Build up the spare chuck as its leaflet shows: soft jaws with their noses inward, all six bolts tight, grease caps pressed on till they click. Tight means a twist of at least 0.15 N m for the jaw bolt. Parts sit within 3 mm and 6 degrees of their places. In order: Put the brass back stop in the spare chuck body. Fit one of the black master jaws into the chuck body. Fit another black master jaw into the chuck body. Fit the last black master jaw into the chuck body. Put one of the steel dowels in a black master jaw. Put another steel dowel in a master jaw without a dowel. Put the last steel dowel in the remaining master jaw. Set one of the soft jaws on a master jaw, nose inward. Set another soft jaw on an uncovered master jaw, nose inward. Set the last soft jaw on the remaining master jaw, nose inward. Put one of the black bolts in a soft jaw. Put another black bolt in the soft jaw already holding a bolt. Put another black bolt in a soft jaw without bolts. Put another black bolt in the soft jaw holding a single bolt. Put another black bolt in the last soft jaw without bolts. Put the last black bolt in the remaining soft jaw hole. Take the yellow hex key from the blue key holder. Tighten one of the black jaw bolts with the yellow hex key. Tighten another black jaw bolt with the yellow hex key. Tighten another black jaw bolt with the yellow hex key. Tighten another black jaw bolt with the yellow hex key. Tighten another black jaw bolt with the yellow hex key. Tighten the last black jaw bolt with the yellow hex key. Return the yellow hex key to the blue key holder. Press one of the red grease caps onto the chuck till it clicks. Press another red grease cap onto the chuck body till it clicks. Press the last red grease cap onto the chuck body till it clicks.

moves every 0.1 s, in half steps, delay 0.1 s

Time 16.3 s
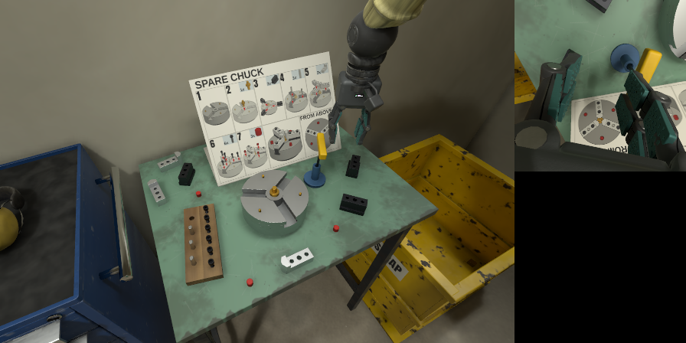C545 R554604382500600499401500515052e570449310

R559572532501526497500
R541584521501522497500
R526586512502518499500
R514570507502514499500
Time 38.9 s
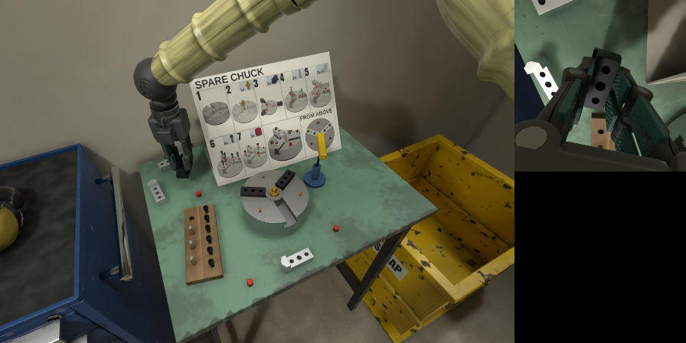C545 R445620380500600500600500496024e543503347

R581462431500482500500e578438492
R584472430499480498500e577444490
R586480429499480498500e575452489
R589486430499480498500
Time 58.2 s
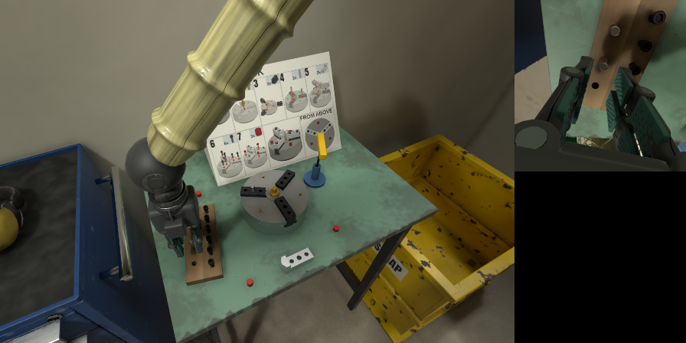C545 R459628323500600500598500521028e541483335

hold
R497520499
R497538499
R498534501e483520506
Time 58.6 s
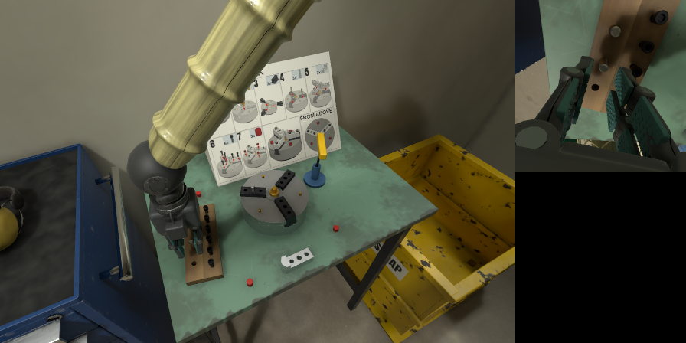C545 R458631323500600499598500521028e541484335

R500518500e494512505
hold
hold
hold
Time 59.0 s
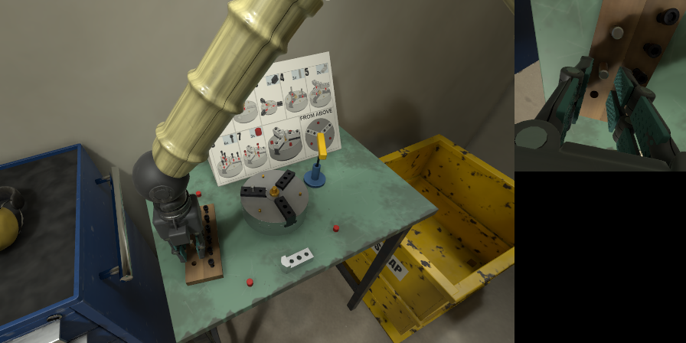C545 R459635323500600499598500521028e538487336

R498500501500500500472
hold
hold
hold
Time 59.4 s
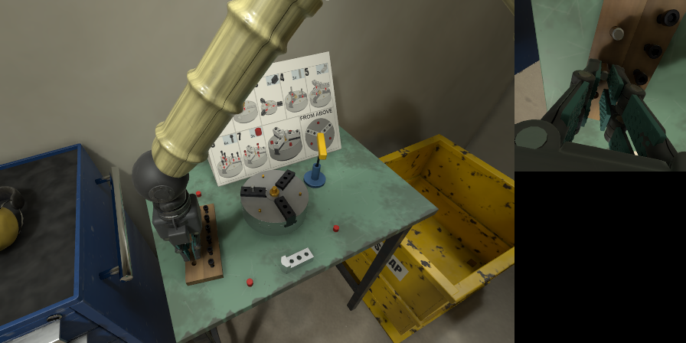C545 R458635323500600499598500521009e538487336

hold
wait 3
R500478500
R506456499
R529438506
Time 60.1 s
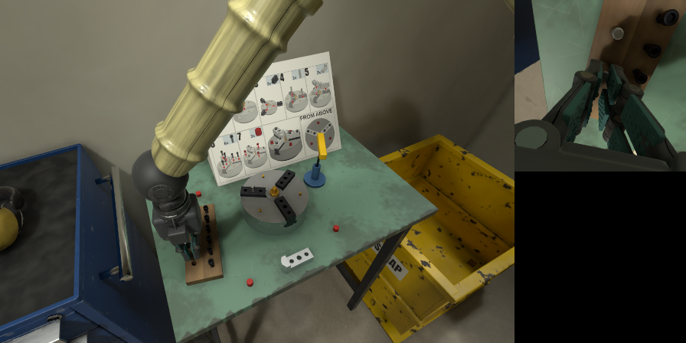C545 R458633323500600499598500521008e539486336

R556434516
R578440525499502498500
R592454527e600468506
R597464528501502497500e605474506
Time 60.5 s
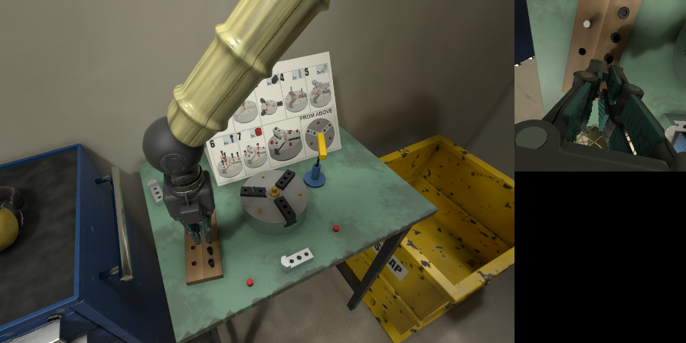C545 R469620326500600500598500520008e554477335

R599470529
R600474530499502498500
R600476530
R603484531500502500500
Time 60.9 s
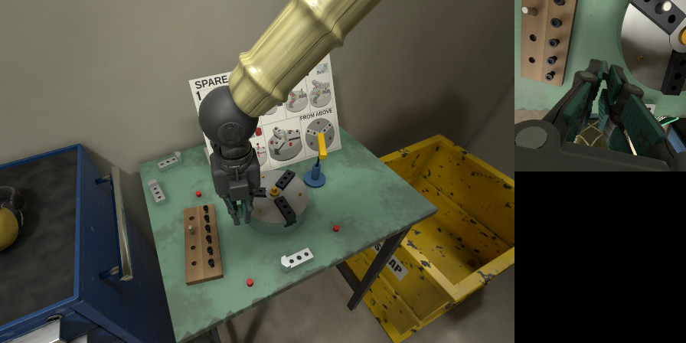C545 R490613332500600500598500519008e578472336

R598492529502502499500
R575508523501502497500e566506500
R546520514
R521518508
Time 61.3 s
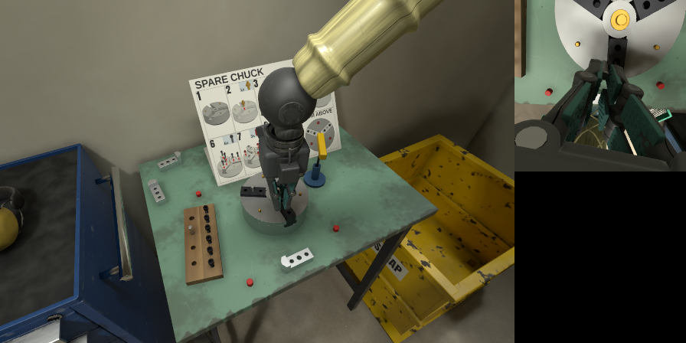C545 R510611338499600500598501518008e598471335

hold
hold
R499500498
hold
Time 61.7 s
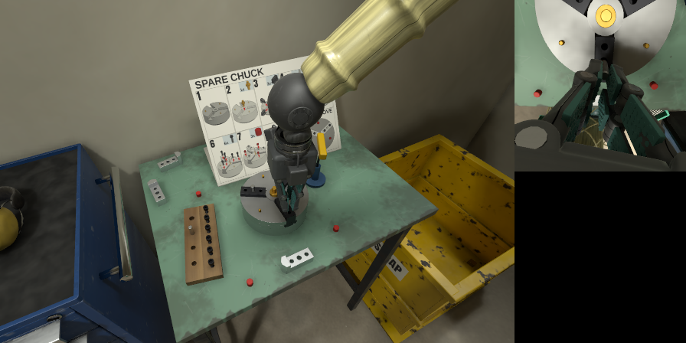C545 R513613339501600500598500517008e600472336

hold
hold
hold
R498500501
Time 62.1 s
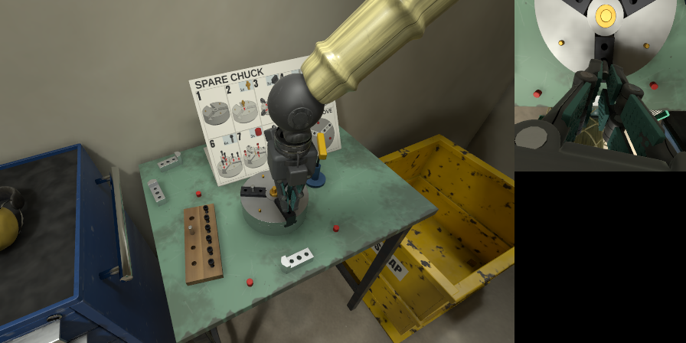C545 R513613339501600500598500517008e599472336

hold
hold
hold
R499502498
R501506497
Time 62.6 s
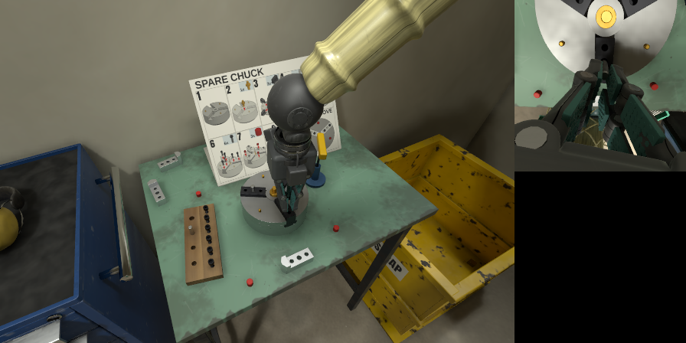C545 R512613339501600500598500517008e599472336

R502510499
R500512500
R500512500
R500510500
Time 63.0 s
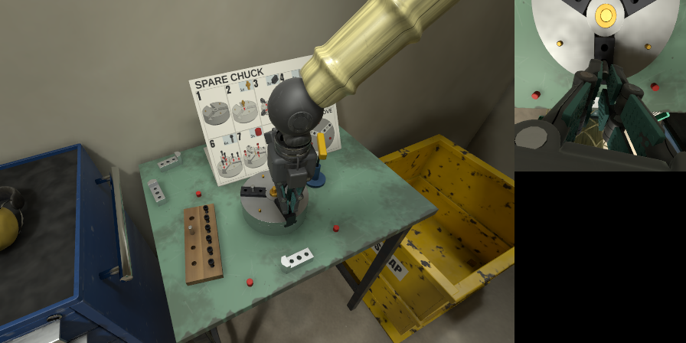C545 R513615339501600500598499518008e598472337

R499510498
R499510498
R500512500
R500512500
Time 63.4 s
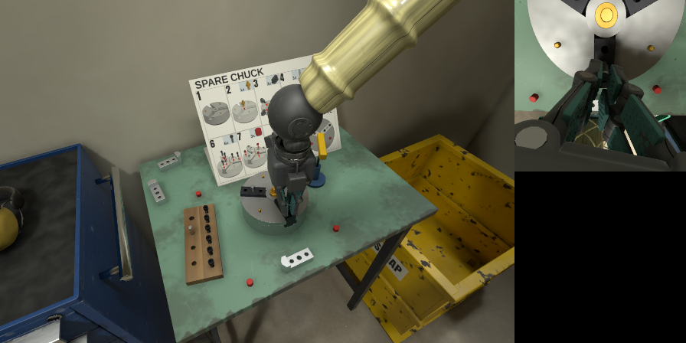C545 R513618339501600500598500517008e596473337

R499510498
R499510498
R499510498
R500510500
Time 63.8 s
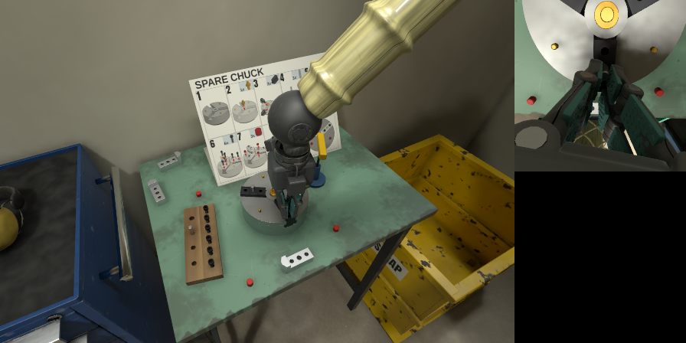C545 R513620339501600500598500517008e595474338

R500506500
R500500500
hold
hold
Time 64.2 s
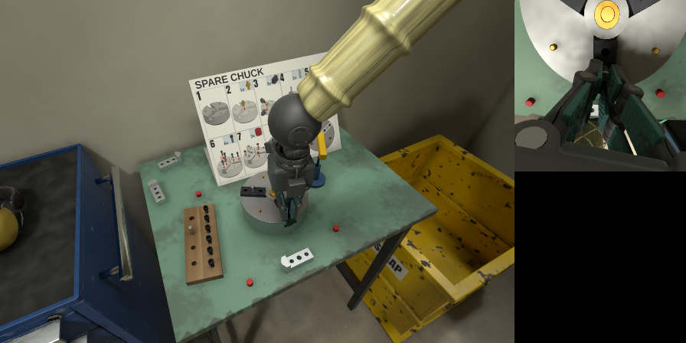C545 R513621339500600500598500517008e594474338

hold
hold
hold
R499500498500500500511
hold
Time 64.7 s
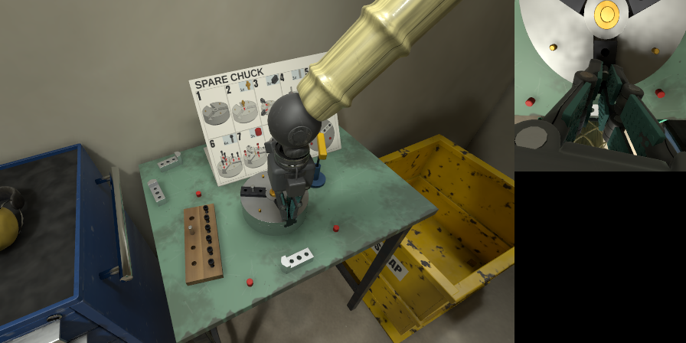C545 R513621339501600500598500517008e594474338

hold
hold
R500496500
R500480500
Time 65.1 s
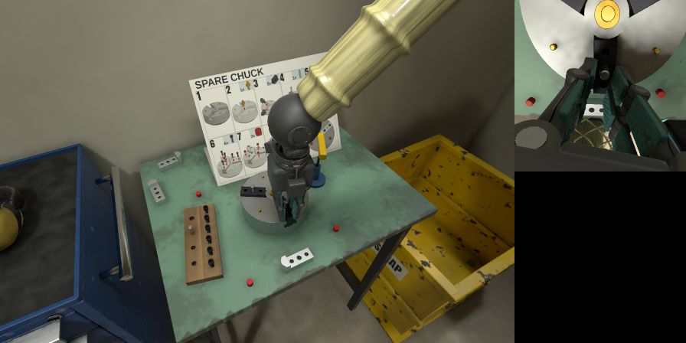C545 R513621339501600500598500517020e594474338

R493464499
R460460494
R422470490500498500508
R399484488
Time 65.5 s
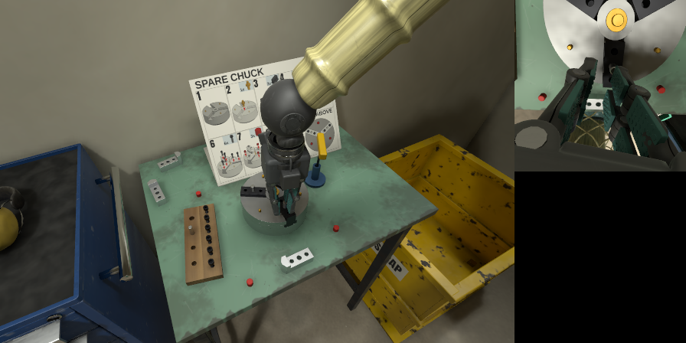C545 R507614338500600500598500518020e594472336

R392496486e410510507
R394502486500498500500e409518507
R397506487e410520505
R395512487501498502500e409524503
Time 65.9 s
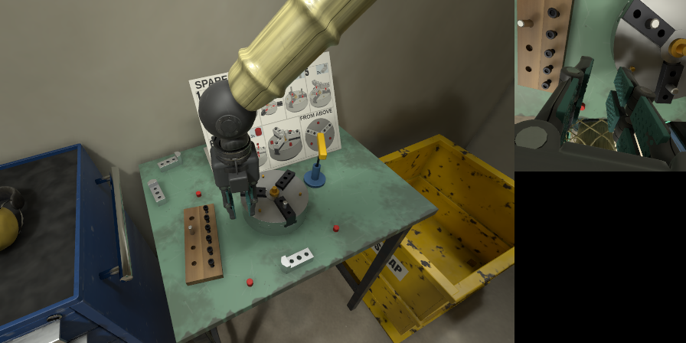C545 R484614336501600500598499519028e575473337

R395518487501498502500
R402534488
R413548490499498503500
R439556493
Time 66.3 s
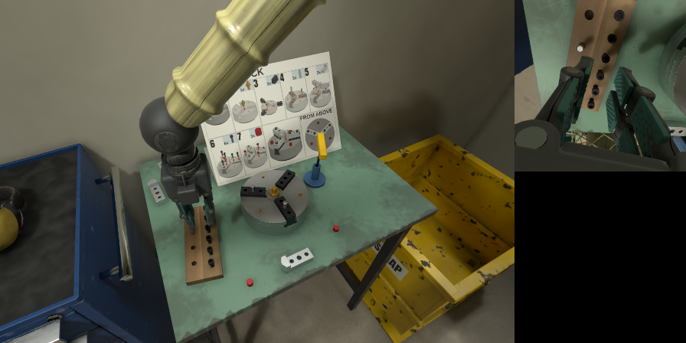C545 R462619333501600500598499520028e554479337

R470552497
R490532498
hold
R501500502
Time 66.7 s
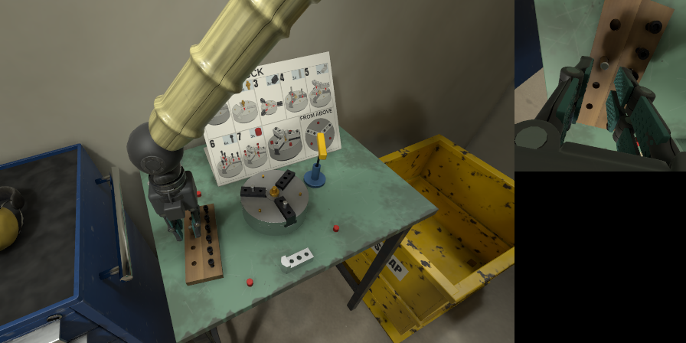C545 R456628332501600500598500521028e543487338

hold
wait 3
R502498499
hold
hold
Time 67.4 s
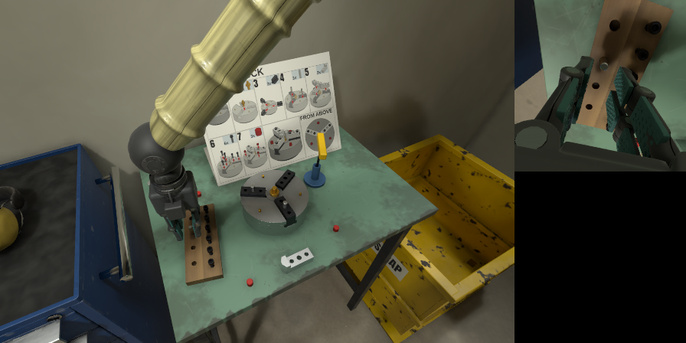C545 R456628332500600500598500521028e543486338

hold
R498522501
R498542501
R498536501
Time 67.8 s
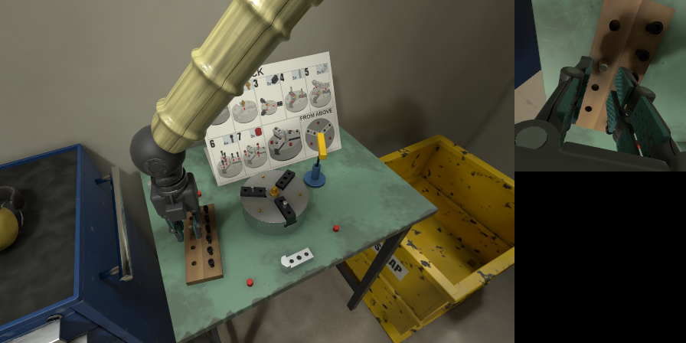C545 R456631332500600500598500521028e543487338

R499518498
R501504497500500500500
hold
hold
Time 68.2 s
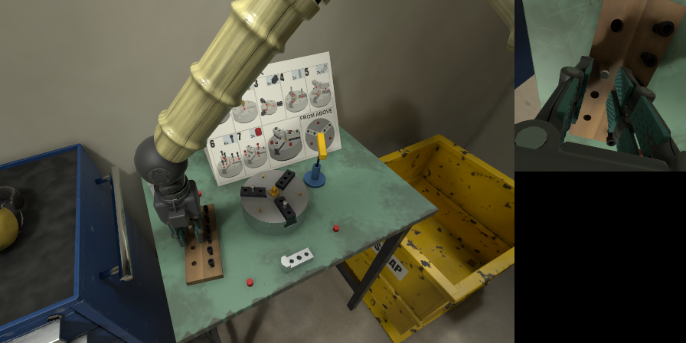C545 R456635332500600500598500521028e540490339

R500500500500500500472
hold
hold
hold
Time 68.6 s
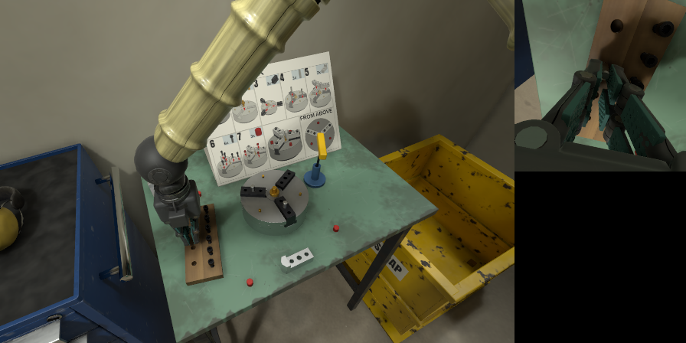C545 R456635332500600500598500521009e540490339

hold
hold
R500478500e512492501
R503452501e525478497
R517426508e548464495
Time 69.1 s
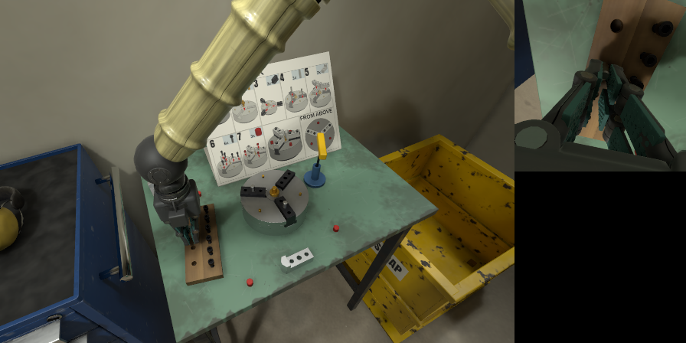C545 R456633333500600500598500521008e541489339

R535416514e569456496
R557420528e587458501
R575436538499502498500e597466505
R587454545e603476507
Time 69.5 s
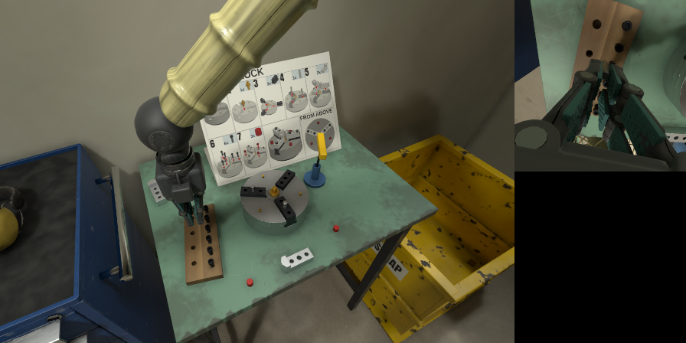C545 R463617336500600500598500521008e555480338

R595466548499502498500e605482506
R598476549e605488506
R599482551502502499500e601494504
R601488550e600500502
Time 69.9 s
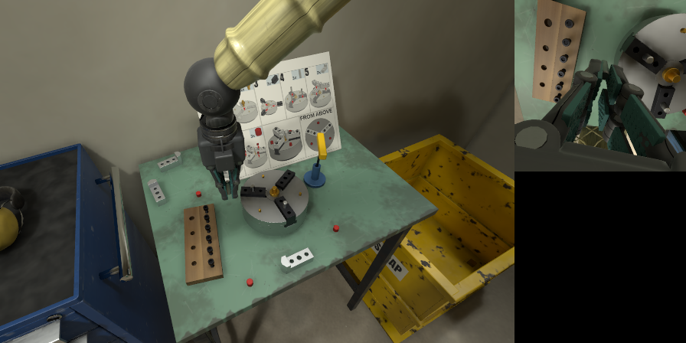C545 R483608346500600499598500519008e578476340

R599492551501502497500e598504501
R599504551e593512501
R593516547499502498500e582518501
R569532534e552520507
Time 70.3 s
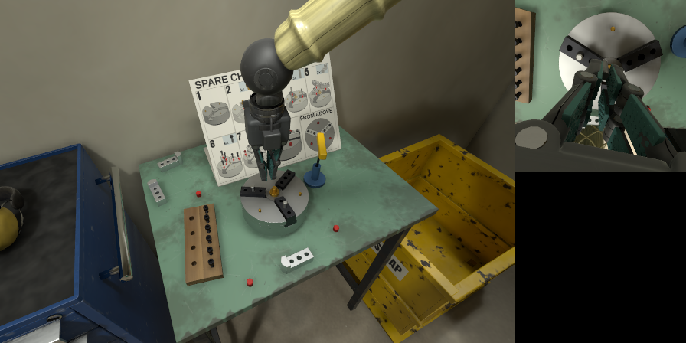C545 R504607357500600500598500518008e600477340

R538540520e518516509
R512530507e497510508
R503510501502500499500e497502504
Re500498500
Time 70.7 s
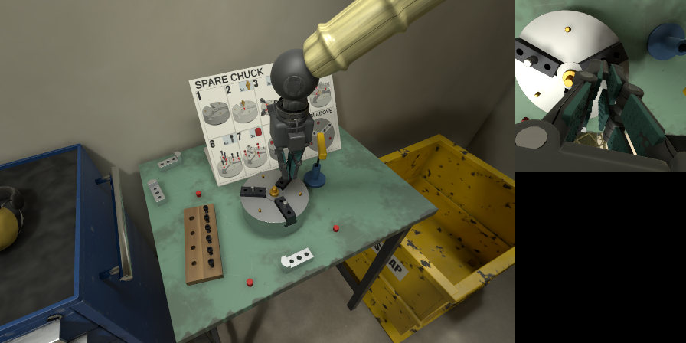C545 R514614362501600499598500518008e607481342

hold
hold
R497504499
R498508496502500499500
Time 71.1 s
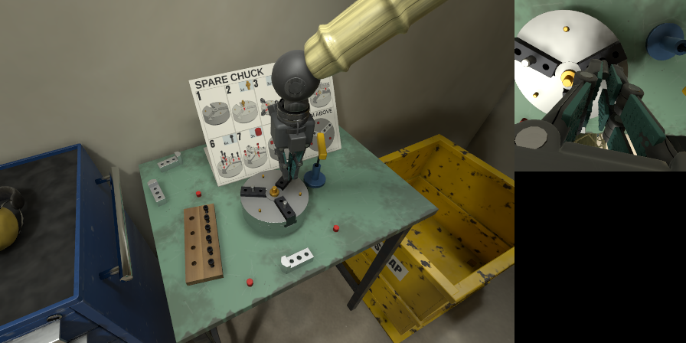C545 R515614362500600500598500517008e607481342

R499510498
R499510498
R500512500
R500512500
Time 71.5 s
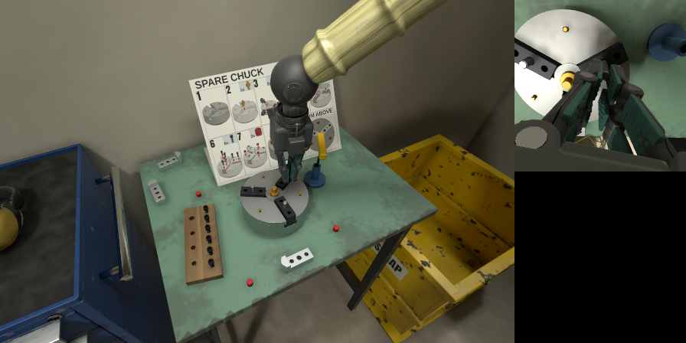C545 R515616362501600500598499518008e605481342

R500510500
R499510498
R499510498
R500510500
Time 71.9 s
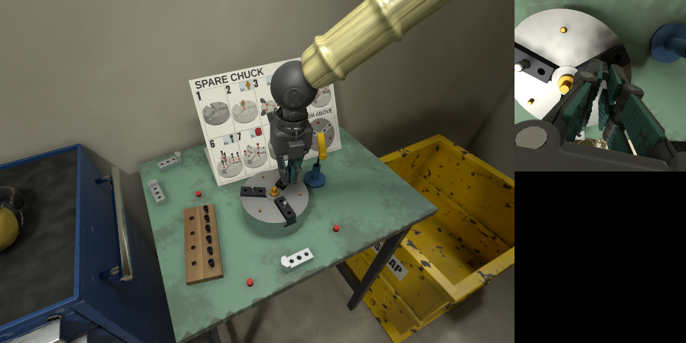C545 R515619362501600500598499517008e604482343

R500510500
R499510498
R499512498
R499510498
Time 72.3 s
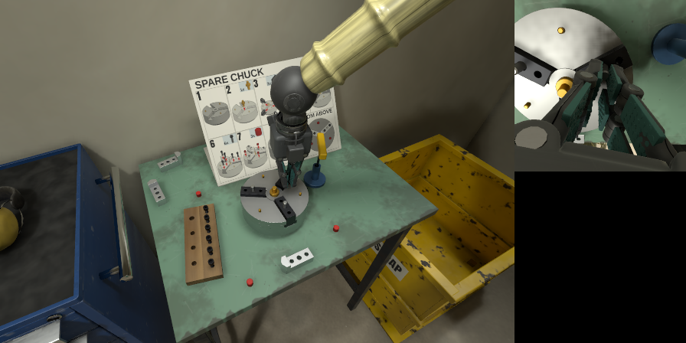C545 R515621362501600500598499518008e603483344

hold
R500500500
hold
hold
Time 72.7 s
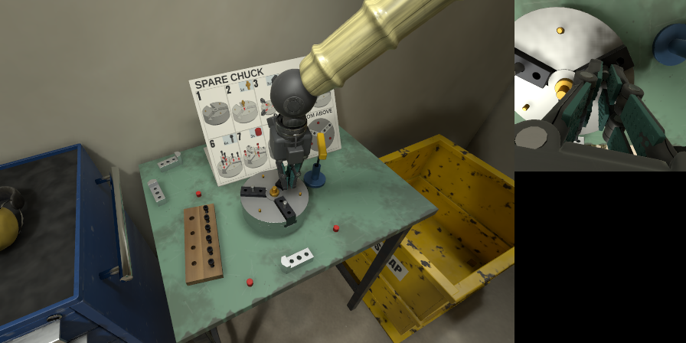C545 R515622362501600501598499518008e602483344

hold
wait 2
R499500498500500500511
hold
hold
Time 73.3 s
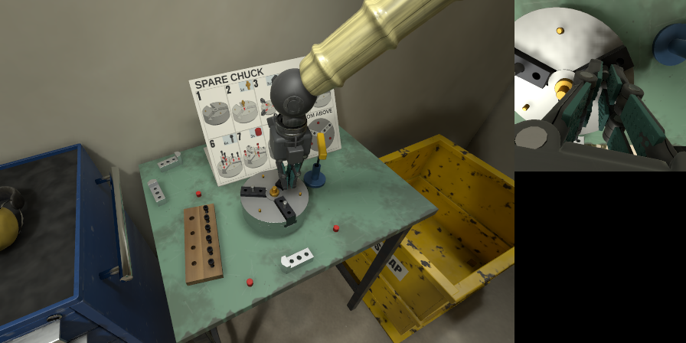C545 R515622362501600501598499518009e602483344

hold
R502490499500502500500
R501470497500504500500
R500454482500514500500
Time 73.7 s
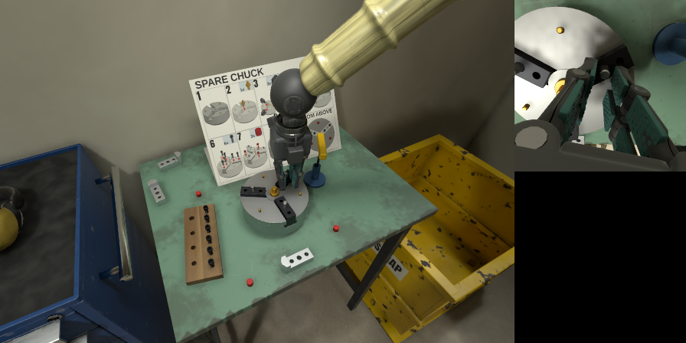C545 R515621362501600500599499517020e603483344

R503452446500534500500
R507464411498556501534
R507484393498574501500e463428444
R507504388498584501500e434428440
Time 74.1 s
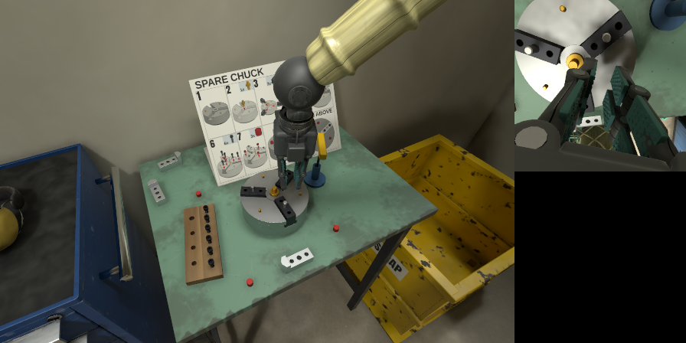C545 R516612351500600500600500492021e603472336

R507520393498586501500e409430437
R507534402498582501500e389440437
R507550420497574499500e369460446
R505560436497564499500e363482458
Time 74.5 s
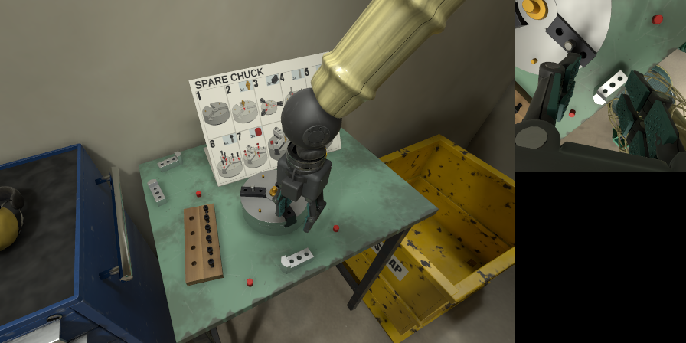C545 R517616329500600501576500435054e583457322

R504564456498550501500e375504474
R502562477498536501500e388518486
R502542490498520501500e426518493
R501518497e470508497
